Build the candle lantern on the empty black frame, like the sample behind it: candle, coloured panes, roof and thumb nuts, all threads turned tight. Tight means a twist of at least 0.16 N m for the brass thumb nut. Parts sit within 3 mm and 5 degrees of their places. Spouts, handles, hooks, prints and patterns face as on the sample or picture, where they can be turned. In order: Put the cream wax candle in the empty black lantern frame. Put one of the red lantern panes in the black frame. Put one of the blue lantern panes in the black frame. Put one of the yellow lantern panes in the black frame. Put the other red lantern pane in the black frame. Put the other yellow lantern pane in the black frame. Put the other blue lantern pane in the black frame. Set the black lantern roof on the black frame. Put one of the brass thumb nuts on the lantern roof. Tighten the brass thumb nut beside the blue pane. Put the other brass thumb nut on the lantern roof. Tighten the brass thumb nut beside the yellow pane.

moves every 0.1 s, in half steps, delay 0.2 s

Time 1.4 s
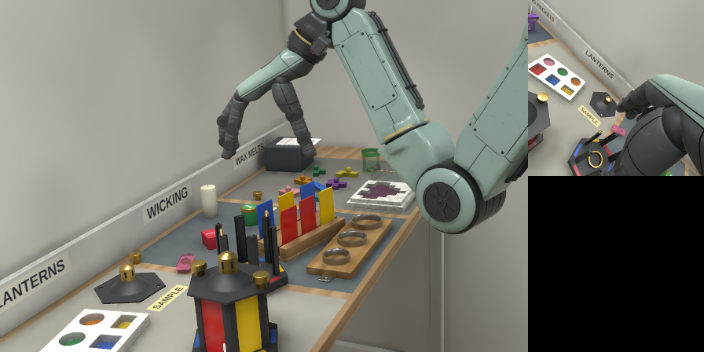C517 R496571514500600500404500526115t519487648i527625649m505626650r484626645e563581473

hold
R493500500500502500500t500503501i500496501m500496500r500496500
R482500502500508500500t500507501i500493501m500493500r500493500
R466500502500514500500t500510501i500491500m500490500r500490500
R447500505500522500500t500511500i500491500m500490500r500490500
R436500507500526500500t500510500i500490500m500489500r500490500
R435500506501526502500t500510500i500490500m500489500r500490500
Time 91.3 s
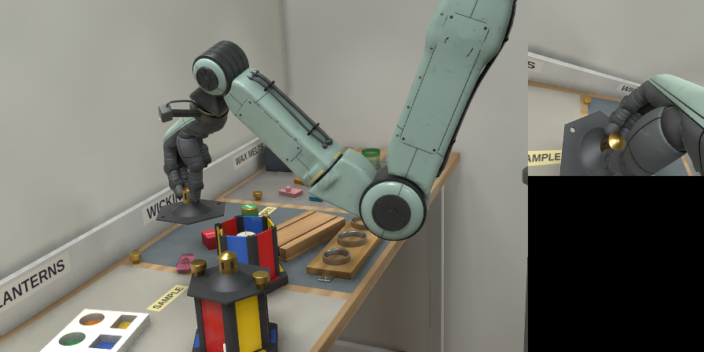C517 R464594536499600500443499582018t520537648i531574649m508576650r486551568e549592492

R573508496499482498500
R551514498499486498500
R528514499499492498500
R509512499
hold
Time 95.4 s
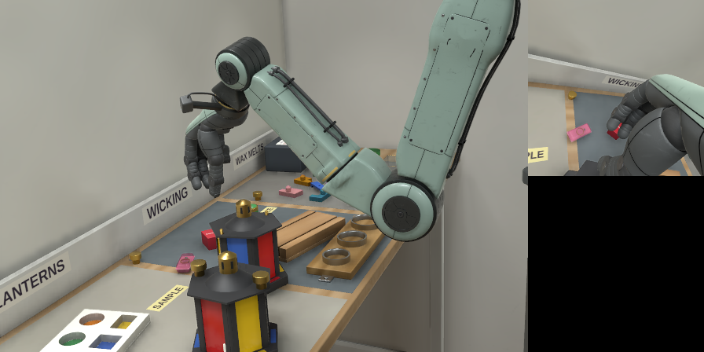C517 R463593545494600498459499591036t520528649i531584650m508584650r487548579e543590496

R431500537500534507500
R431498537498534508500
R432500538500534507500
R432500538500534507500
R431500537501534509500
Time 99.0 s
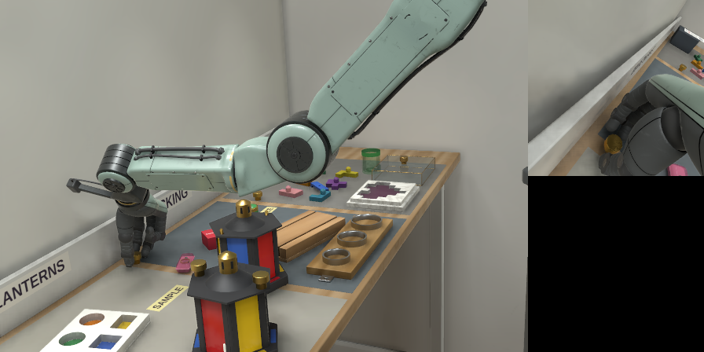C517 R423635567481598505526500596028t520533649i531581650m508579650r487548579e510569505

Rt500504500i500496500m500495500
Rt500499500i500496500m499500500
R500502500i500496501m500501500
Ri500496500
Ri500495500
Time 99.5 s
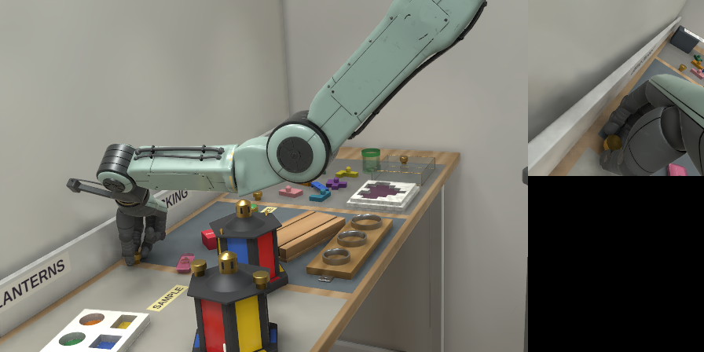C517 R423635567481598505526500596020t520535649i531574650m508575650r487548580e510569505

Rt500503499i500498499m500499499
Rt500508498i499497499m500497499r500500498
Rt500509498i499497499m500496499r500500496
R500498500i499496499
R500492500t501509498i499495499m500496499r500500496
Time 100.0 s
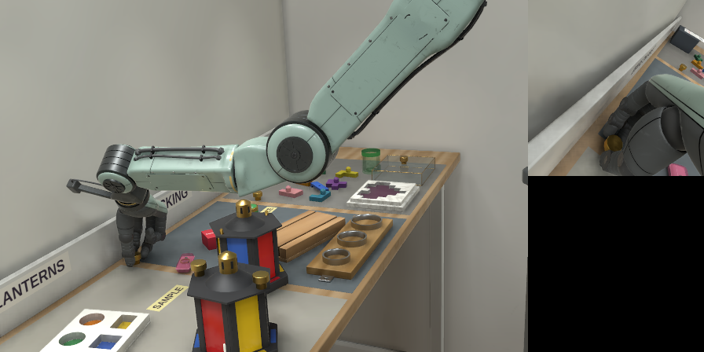C517 R423636567481598505526500596017t519536648i531572650m508574650r487548579e510569505

R500482500500498500500t501511497i499494498m500495498r500500497
R501468502500490500500r500500497
R501454502500482500500i499494498r500501497
R503446501500474500500r500501497
R501444502500468500500t502512497i499493498m499494498r500501497
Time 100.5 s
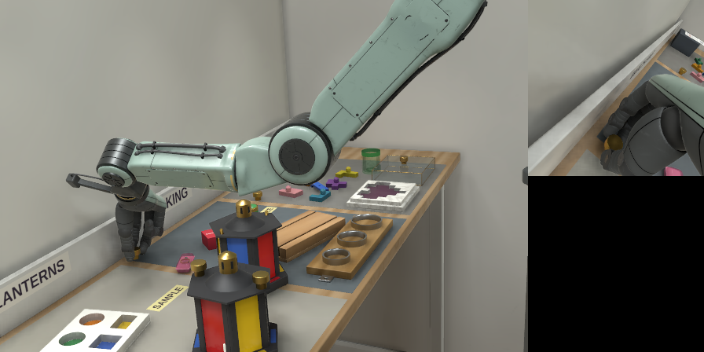C517 R423630567481598504521500598016t519537648i531572650m508574650r487549573e513571505

R501444502500466500500t502514496m499493497r500501497
R499442503500466500500t502515496i499492498
R501444502498464501500m500493497r500501498
R501442502498464501500r500502499
R500444500500464500500i498492497
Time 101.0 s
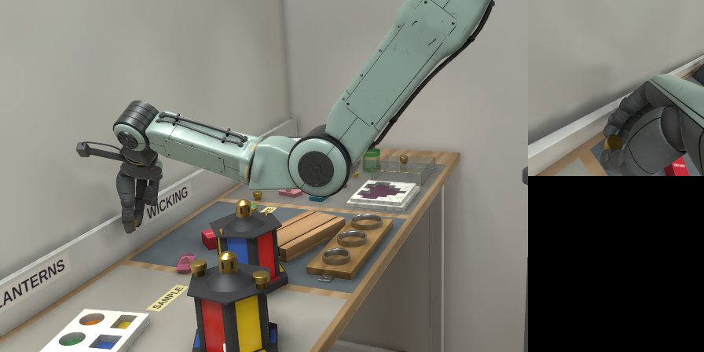C517 R423614567481598498490500599015t520538648i531571650m508573649r487550569e520576506

R502448499500464500500
R511458491500466500500
R521470484500466500500
R532484475500464500500
R541494467498464501500
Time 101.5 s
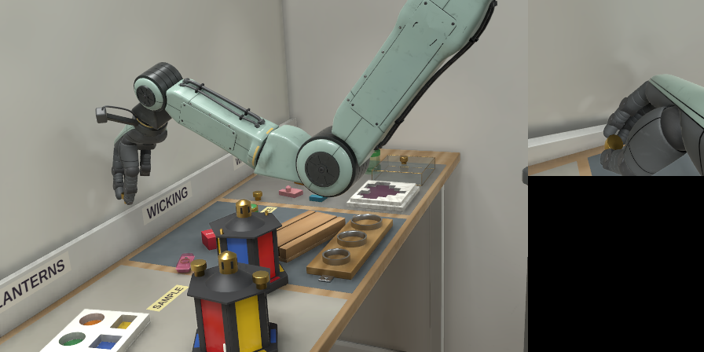C517 R425601566483598492457499590015t520537648i531571650m508573649r487552568e524578509

R544500465497466499500
R543500463499466498500
R541500464500464500500
R541500464498464501500
R544500465497464499500
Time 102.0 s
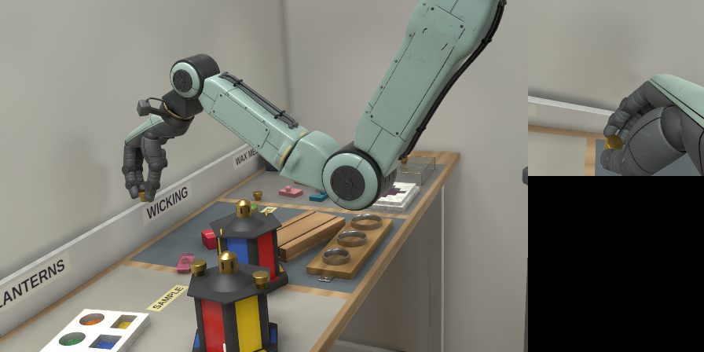C517 R436599556486598487429499570015t520537648i531571650m508573649r487552568e536585507

R544500465499464498500
R544502465499466498500
R541502464497466499500
R543500463497464499500
R543500463499464498500
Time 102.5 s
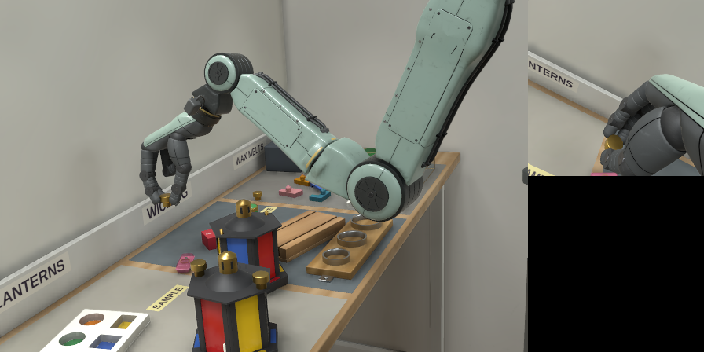C517 R449599546491598484409499542015t520537648i531571650m508573649r487552568e544588505

R543502463499464498500
R541500464496464498500
R541500464496466498500
R543502463499466498500
R543502463499464498500
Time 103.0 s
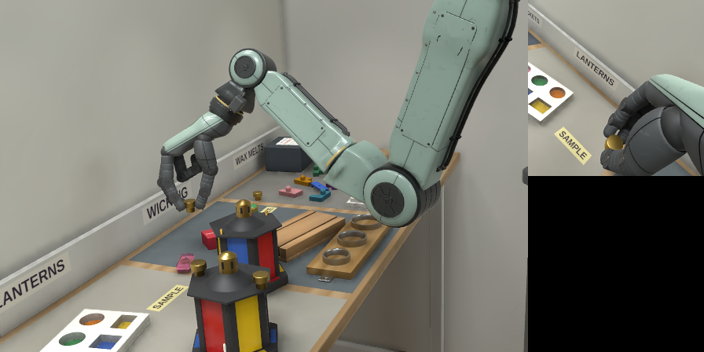C517 R461599536498598481400499508015t520537648i531571650m508573649r487552568e550590503

R540502465499466498500
R531508474498474497500
R522512482498482497500
R512514490499490498500t502513497i499494498m500494497
R505512497t502510498i499495499m500495498
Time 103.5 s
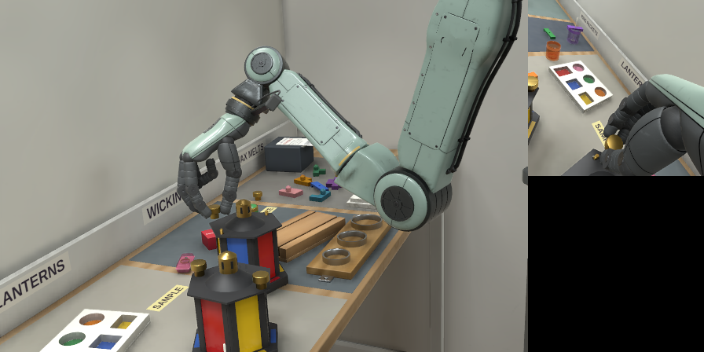C517 R471600527504598482402500479015t520537648i531571650m508573649r487552568e553591502

Ri499495498
Rt501511497
hold
hold
R500502500
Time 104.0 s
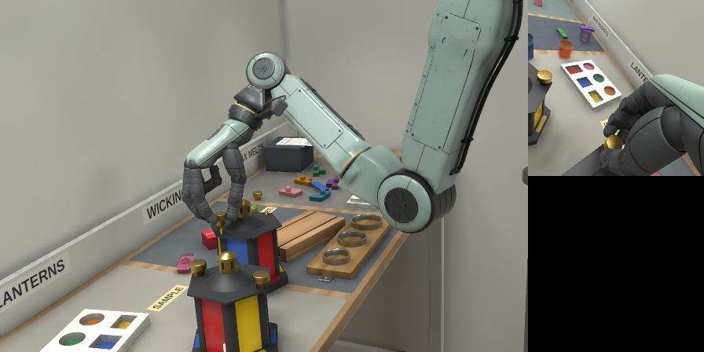C517 R472602526504598482403500476016t520537649i531571650m508573649r487552568e554592501

R500504500
R502506499
R502508499
R500510500
R500510500
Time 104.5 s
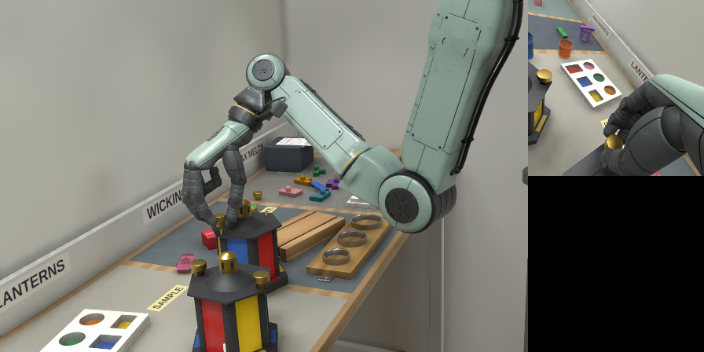C517 R473603526504598482403500476016t520537649i531572650m508573649r487552568e554592501

R500508500
R500506500
R500504500
R500504500500502500500
R500502500500514500500t500511497
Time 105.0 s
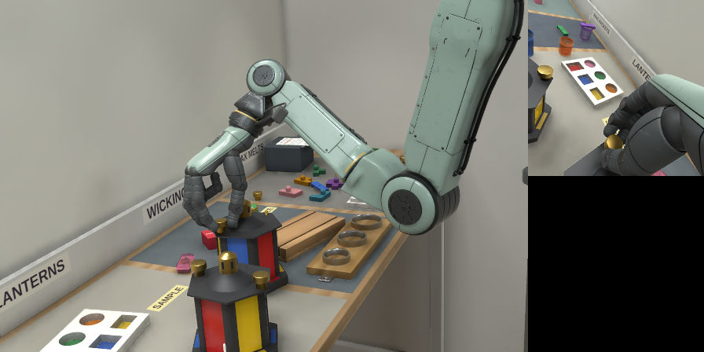C517 R473605526505598482403500476016t520537649i531572650m508573649r487552568e555592500

R500500500500528500500
R502500499500534500500t500513496i499494498m500494497
R502502499500536500500t501515496i499493498m500493497
R500502500500536500500t501513496i499494498m500494497
R500500500500534500500t501514496i498493498m499493497
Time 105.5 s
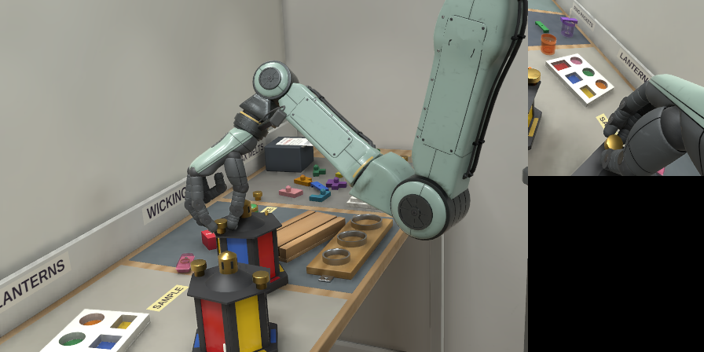C517 R473605526501598481400500497016t520537649i531571650m508573649r487552568e560594495

R502500499501534502500t501515496
R502502499501534502500
R500500500500534500500t501514496m500494498
R500500500500536500500t501515496m500493498
R500502500500536500500
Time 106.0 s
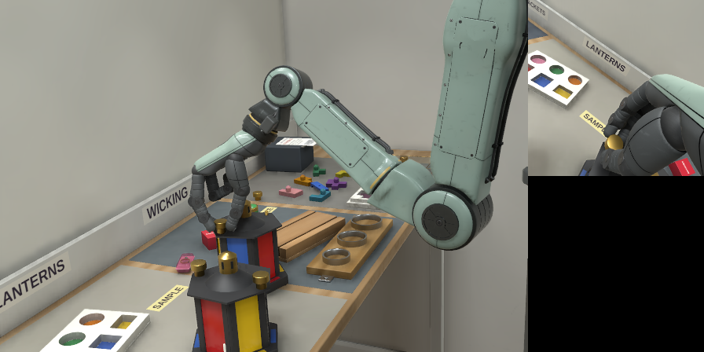C517 R473605526494598482405500531015t520538649i531571650m508573649r487552568e567595489

R502502499500534500500m500493497
R502500499500534500500
R500502500500534500500
R500502500500534500500
R502500499500532500500
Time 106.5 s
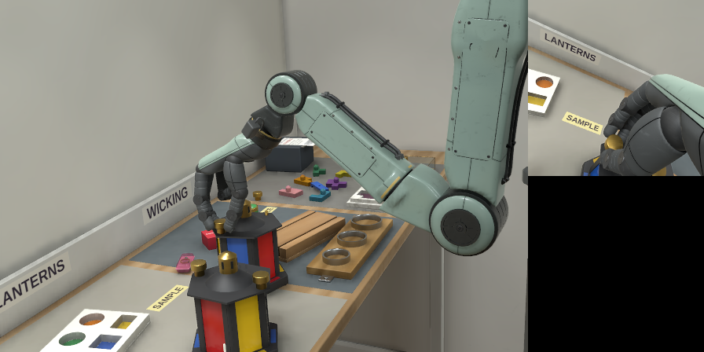C517 R473606526487598485423500564015t519537649i530571650m508573649r487552568e571596485

R500500500502520499500
hold
R500500500500500500500t501510497i499495498m500495498r500500499
Rt501512497i499494498m500494498
Rt501508498i500496499m500496499
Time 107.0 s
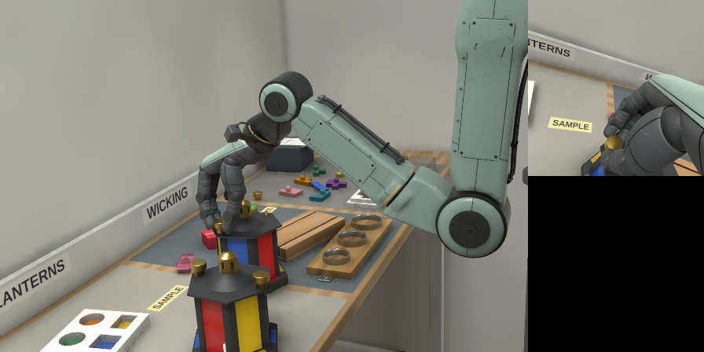C517 R473605526485598488434499575015t519537649i530571650m508573649r487552568e572596484

Rt500503500i500499500m500499500r500500501
Rt499500500i499500500m500500499r500500501
Rt500499500i499501500m500501500
hold
Rt500499500i500501500m500501500
R500500500501500497500t500497500i500503500m500503500
R497498499506500491500t500494500i500509500m500508500r500498503
R496498498512500485500i500510499m500508500r500497507
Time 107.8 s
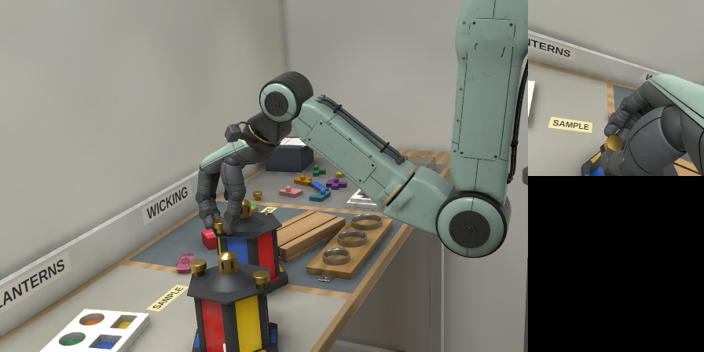C517 R473605526486598488434500575020t519535649i530574650m508576649r487552568e571596484

R495498496515500483500i500506500m500504501r500497508
R495500496515500483500r500499507
R497500499510500489500m500499500r500500505
R500498500r500500503
hold
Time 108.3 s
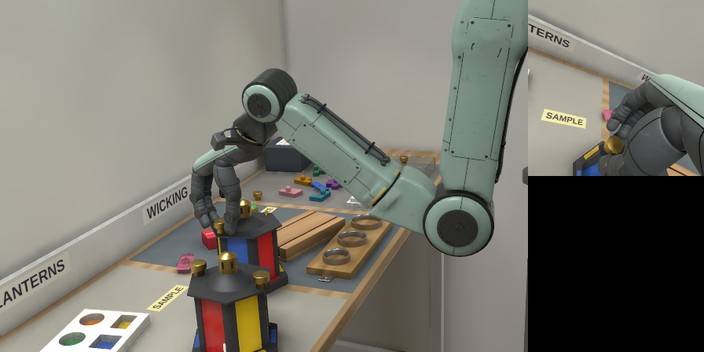C517 R472605526499600499434500575034t519529649i530583650m508583650r487549577e565595486

hold
R513500518
R521498537
R504500540
R483502532
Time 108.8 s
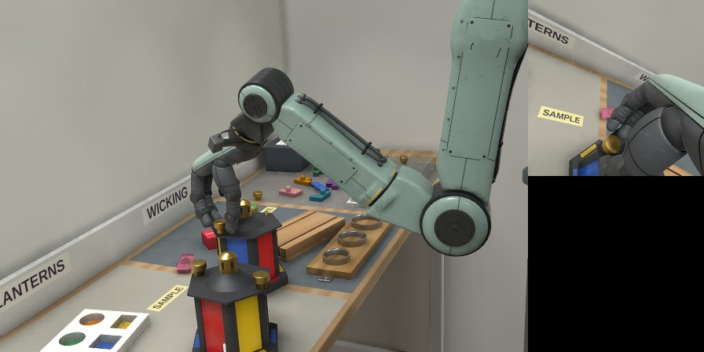C517 R474605528499600500434500575034t519529649i530583650m508582650r487549579e566595486

R481502507
R491500482502500499500
R495500470t502501500
R493500471
R483500477t506502500
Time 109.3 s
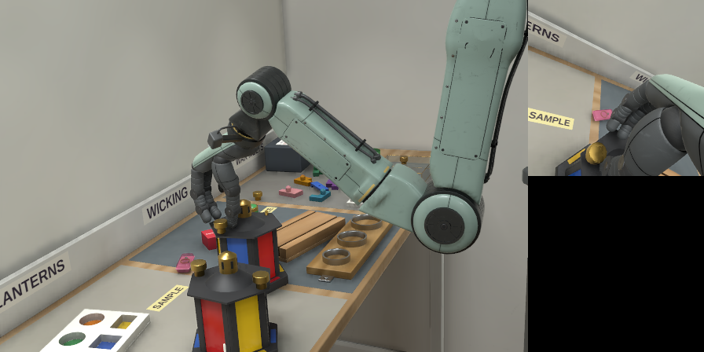C517 R472605531500600500434500575034t515529649i530583650m508582650r487549579e563595487

R483500485t507503499
R511498495
R538498511t505506499
R522500531t501505499
R489502542t498501500
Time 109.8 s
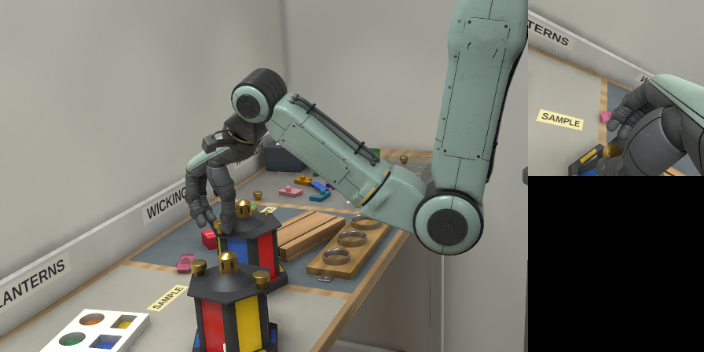C517 R472605528500600500433500575034t522529648i530583650m508582650r487549579e566595486

R481502519t497499501
R488502484
R493500471
R493500471
R485500476t506501500
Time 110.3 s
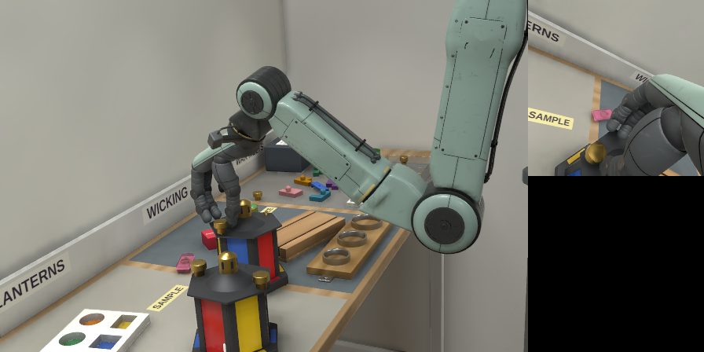C517 R472605531500600500433500575034t514530649i530583650m508582650r487549579e563595487

R482502483t507502500
R510500496t507504499
R539498509t505506499
R524500530t502505499
R491502541t499501500
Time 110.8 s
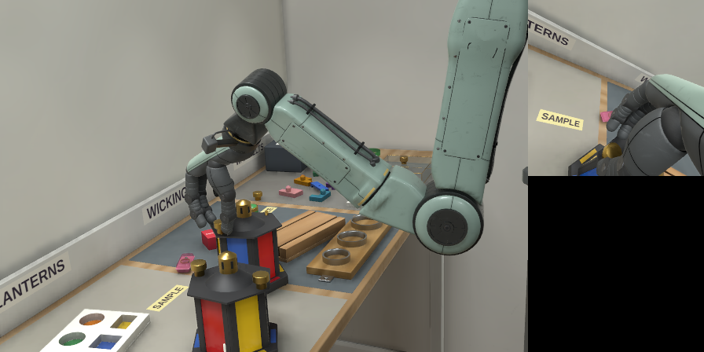C517 R472605528500600500433500575035t522528649i530583650m508582650r487549579e566595486

R480502517t497500500
R486502485t497499500
R493500471
R493500471t504500501
R485500476t507501501
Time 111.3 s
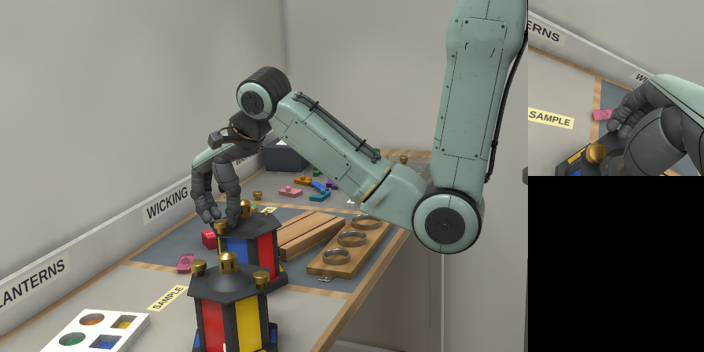C517 R472605531500600500433500575034t514529648i530583650m508582650r487549579e563595487

R483500485t507503500
R511500495t506505500
R540498510t504507499
R522498531
R489502542t498501499
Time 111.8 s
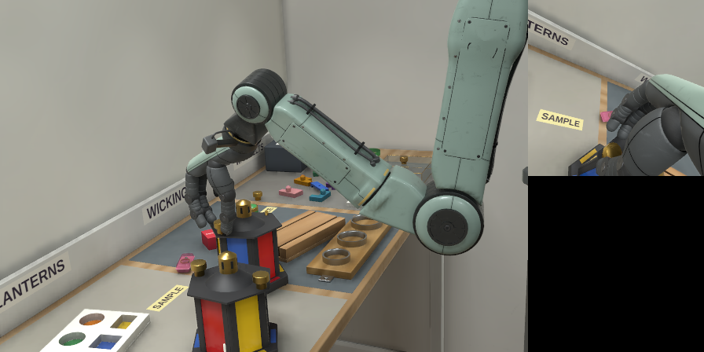C517 R472605528500600500433500575035t522529649i530583650m508582650r487549579e566595486

R480504517t497499500
R488502484t498499500
R495500470
R495500470
R485500476t506500501
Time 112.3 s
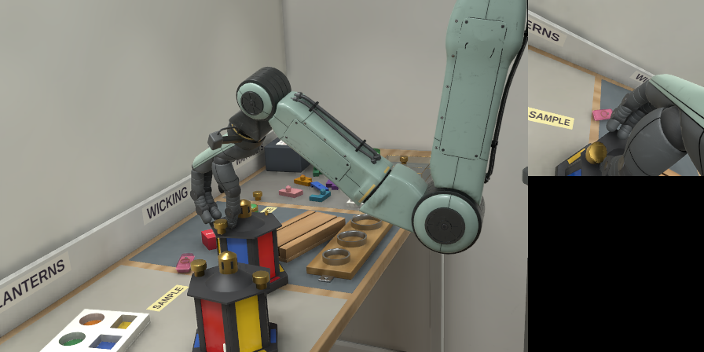C517 R472606531500600500434500575033t514530648i530583650m508582650r487549579e564595487

R483500485t506502500
R510500496t506504500
R538498511
R524498530t502505499
R491502541t499501500
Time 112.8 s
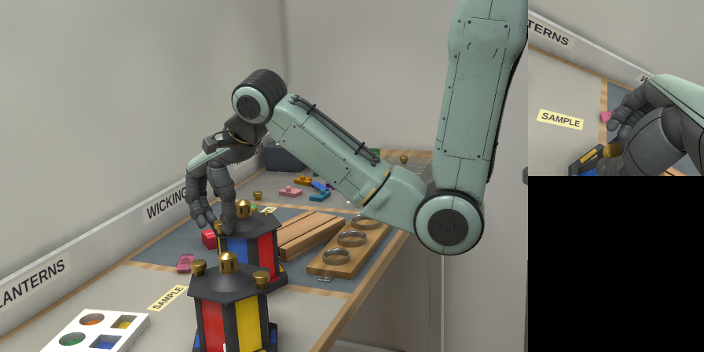C517 R472606528500600500433500575035t522528649i530583650m508582650r487549579e566595486

R480504517t497500500
R488502484t497499500
R493500471
R493500471t504499500
R485500476t506500500
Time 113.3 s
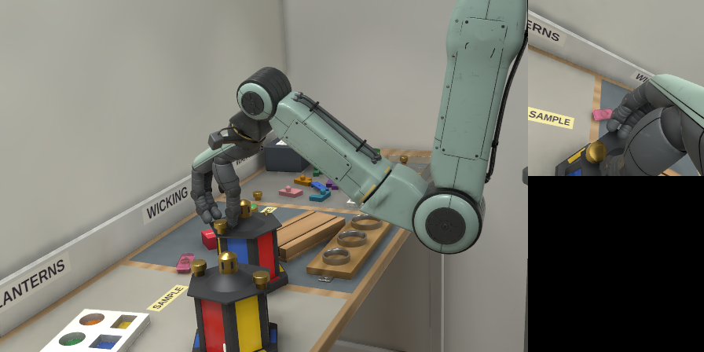C517 R472606531500600500434500575033t515530648i530583650m508582650r487549579e564595487

R481500481t507502500
R499502487t506504500
R518502491t504506500
R520500494t501504500
Rt498501500
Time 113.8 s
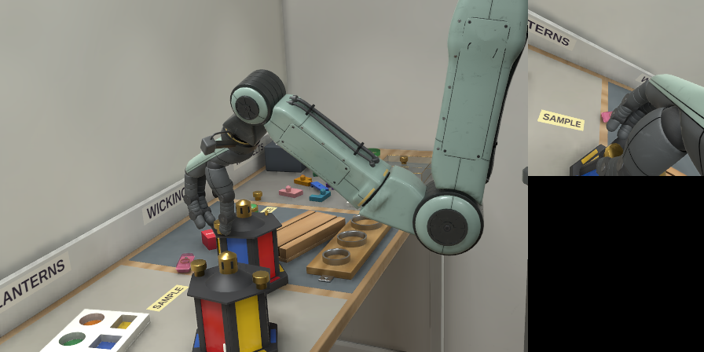C517 R471606526500600500434500575034t522529649i530583650m508582650r487549579e565595486

Rt497499500
hold
hold
hold
hold
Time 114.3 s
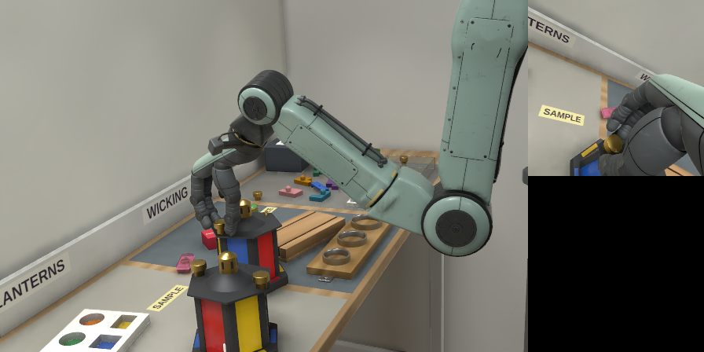C517 R472606526500600500434500575033t520530649i530583650m508582650r487549579e566595485

hold
R511496517
R520494535
R504498540
R484502534
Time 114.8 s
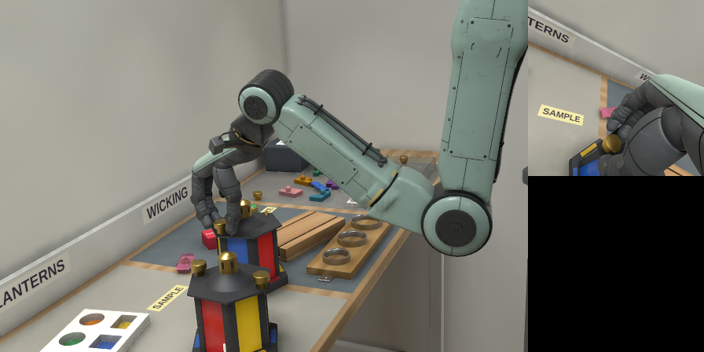C517 R474605528500600500434500575033t520530649i530583650m508582650r487549579e566595486

R481502507
R490500480
R493500471
R492500472t504499500
R486500478t507501500
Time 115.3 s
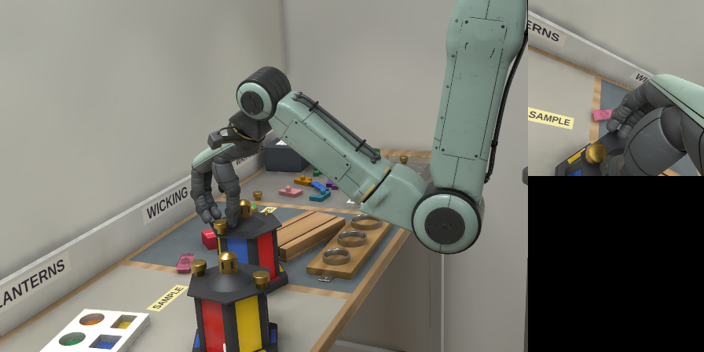C517 R472605531500600500434500575033t515530649i530583650m508582650r487549579e563595487

R484500486t507502500
R511498495t507504500
R539498509t505506499
R522500531t501505499
R489502542t498501500
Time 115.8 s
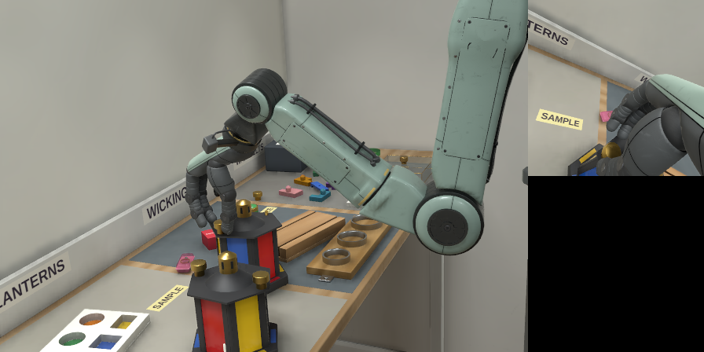C517 R473605528500600500433500575035t522528649i530583650m508582650r487549579e566595486

R480502517t497499500
R488502484
R493500471
R493500471
R485500476t506501501
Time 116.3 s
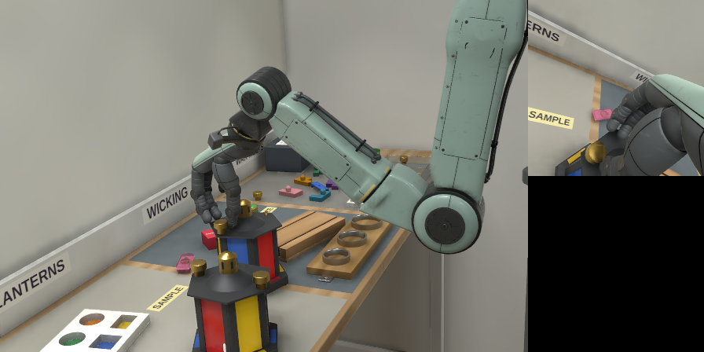C517 R472606531500600500433500575034t515529648i530583650m508582650r487549579e564595487

R483500485t506502501
R511500498t505504500
R539498509t504506499
R523498528t501505499
R491500541t499501500
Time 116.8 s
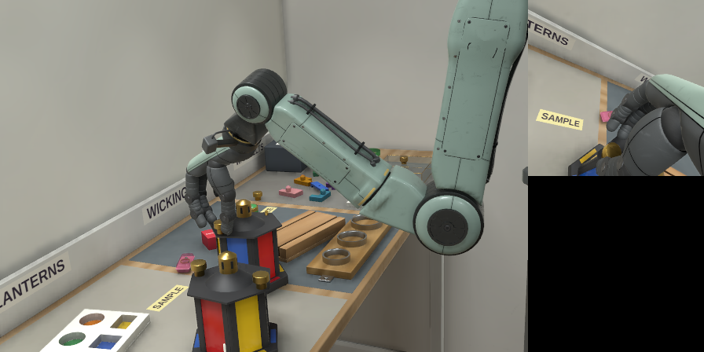C517 R473605528500600500433500575035t521528649i530583650m508582650r487549579e566595486

R480504517t498499500
R486504485t498499500
R492500472
R493498471
R486500478t506501500
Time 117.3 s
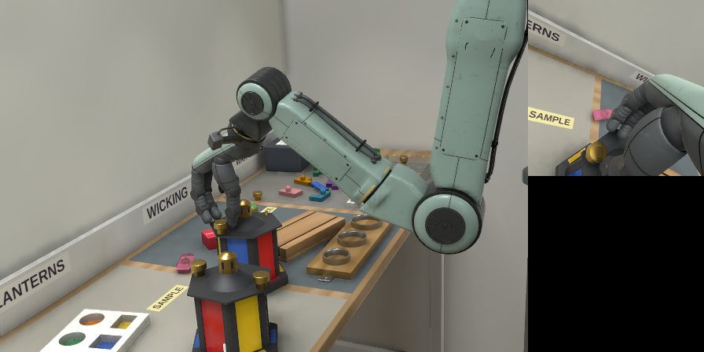C517 R472606531500600500434500575034t515529648i530583650m508582650r487549579e563595487

R483502485t506503500
R511500495t506505500
R539496509
R522498531t502505499
R489502542t499501500
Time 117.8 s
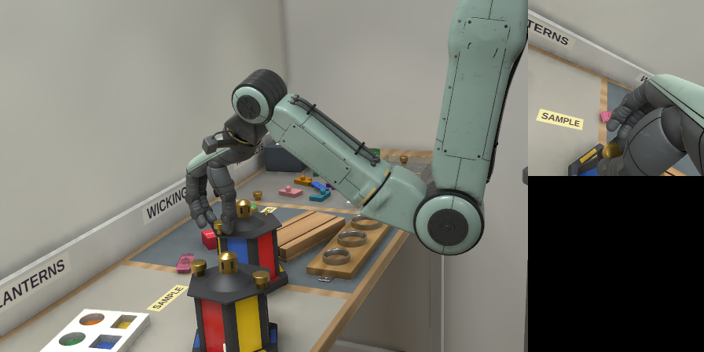C517 R473605528500600500433500575034t521529649i530583650m508582650r487549579e566595486

R480504517t498499500
R488502484t498499500
R493500471t500499500
R492500469t504499500
R485500476t506500500
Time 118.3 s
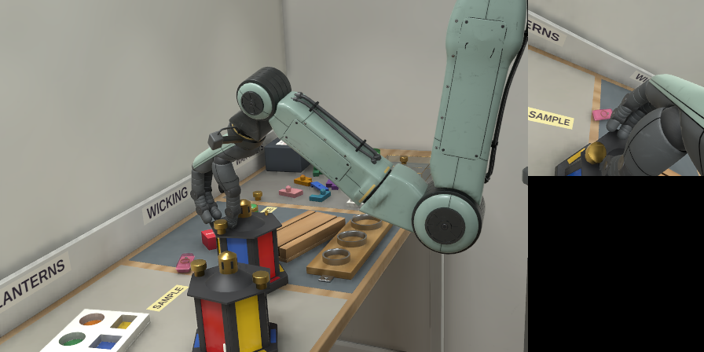C517 R472606532500600500433500575033t515530648i530583650m508582650r487549579e564595487

R483500485t507502500
R512500497t506504500
R539498509t505506500
R523498528t502505500
R491500541t498501500
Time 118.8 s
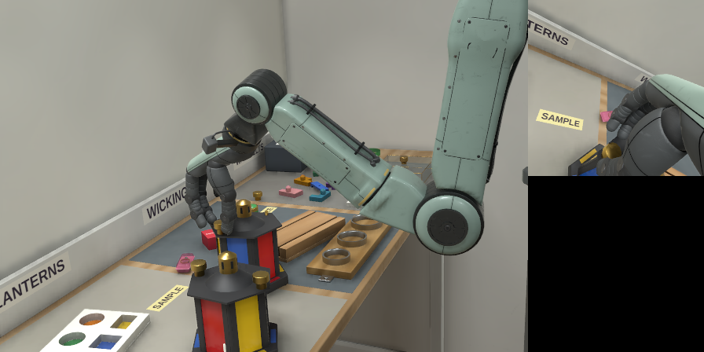C517 R474605528500600500433500575034t522529649i530583650m508582650r487549579e566595486

R480504517
R486504485t497499500
R492500472
R493498471t504500500
R486500478t506501500
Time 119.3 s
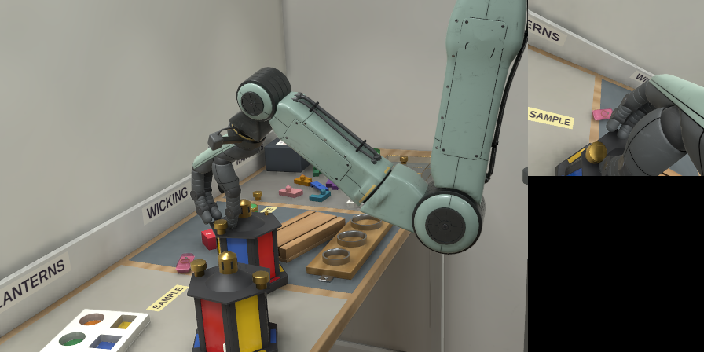C517 R472606531500600500434500575034t514529648i530583650m508582650r487549579e564595487

R482502483t507503500
R499500487
R517500489t505506499
R519500493t502505499
Rt499501500
